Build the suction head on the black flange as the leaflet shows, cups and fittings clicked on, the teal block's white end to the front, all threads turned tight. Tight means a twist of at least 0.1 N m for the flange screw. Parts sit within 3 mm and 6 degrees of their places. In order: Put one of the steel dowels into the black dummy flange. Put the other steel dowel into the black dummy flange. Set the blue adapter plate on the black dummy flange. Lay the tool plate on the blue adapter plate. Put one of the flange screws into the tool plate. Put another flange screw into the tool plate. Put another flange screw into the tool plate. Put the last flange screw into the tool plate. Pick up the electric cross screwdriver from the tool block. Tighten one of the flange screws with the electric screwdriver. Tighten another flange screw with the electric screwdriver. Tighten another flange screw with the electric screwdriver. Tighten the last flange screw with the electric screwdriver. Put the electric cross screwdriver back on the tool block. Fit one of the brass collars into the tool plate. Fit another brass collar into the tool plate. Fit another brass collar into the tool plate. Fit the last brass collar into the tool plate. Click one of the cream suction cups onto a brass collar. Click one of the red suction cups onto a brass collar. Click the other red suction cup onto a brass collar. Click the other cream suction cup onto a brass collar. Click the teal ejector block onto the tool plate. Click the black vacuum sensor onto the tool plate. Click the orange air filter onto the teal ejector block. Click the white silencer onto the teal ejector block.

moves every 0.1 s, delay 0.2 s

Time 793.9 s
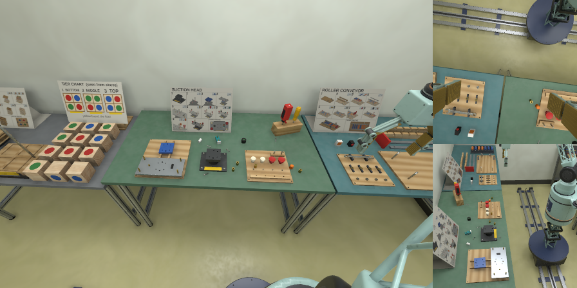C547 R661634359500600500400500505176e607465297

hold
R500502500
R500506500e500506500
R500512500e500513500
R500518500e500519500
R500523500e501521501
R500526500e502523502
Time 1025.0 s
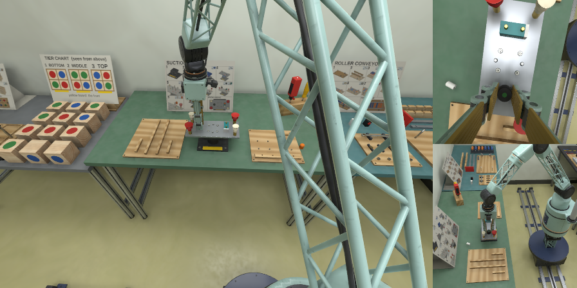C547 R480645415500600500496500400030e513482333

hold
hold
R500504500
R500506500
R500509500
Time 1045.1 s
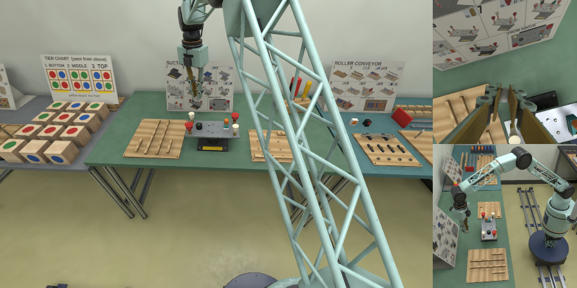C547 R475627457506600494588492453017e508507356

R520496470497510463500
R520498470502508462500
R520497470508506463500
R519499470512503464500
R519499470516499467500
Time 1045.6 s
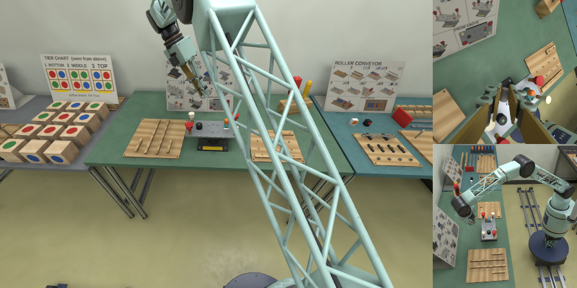C547 R486620442555582486560449438017e489514353

R518499471520496470500
R518499471523493474500
R517500472524490478500
R516501473524487483500
R515502474524485488500
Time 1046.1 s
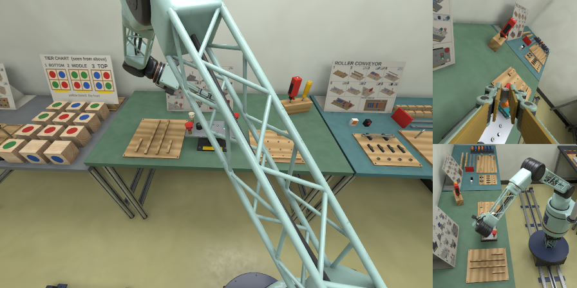C547 R496620426589543513536451420017e475509339

R515502475524484492500
R516502475523483496500
R515505476521482499500
R514512477519481502500
R512520480516482504500
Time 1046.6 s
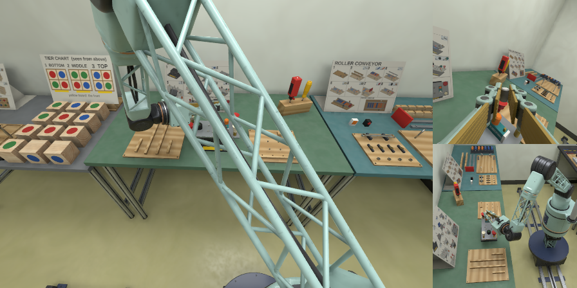C547 R505620413583513555556482419017e469503328

R509530487510488503500
R504537494504496501500
R500533500
R500521500
R500510500
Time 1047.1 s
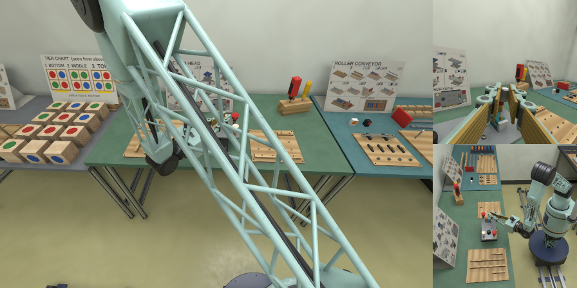C547 R509634406567502574575500433017e461516334

hold
hold
hold
R500501500
R500503500499500501500
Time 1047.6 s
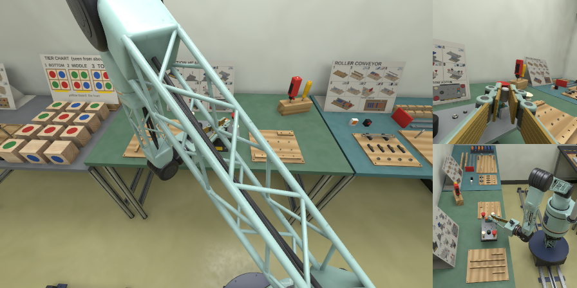C547 R509638406568503574574500432017e460518335

R500504500
R500504499499500501500
R500505500
R500505500
R500506500
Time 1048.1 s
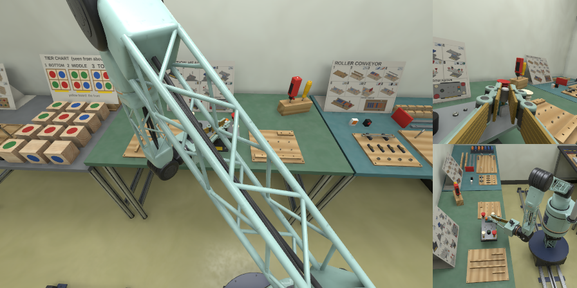C547 R509640406567505574574500432017e460518335

R500505499
R500504500
hold
hold
R500504500
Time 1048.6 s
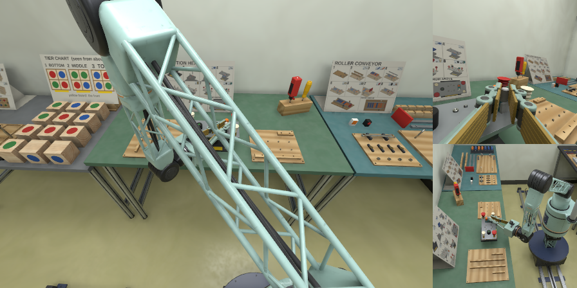C547 R509641406567504574574500432017e459520336

R500505500
R500506500
R500506500
hold
hold
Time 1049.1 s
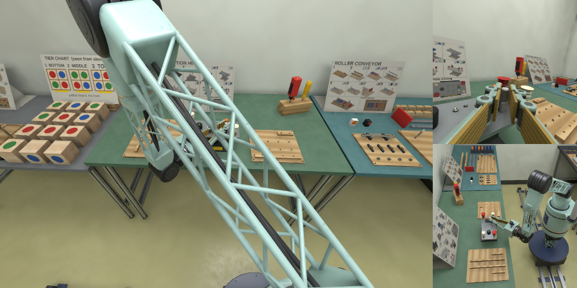C547 R509642406568503574574500432017e459521337

R500507500
hold
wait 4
R500505500
R500503500498500501511
hold
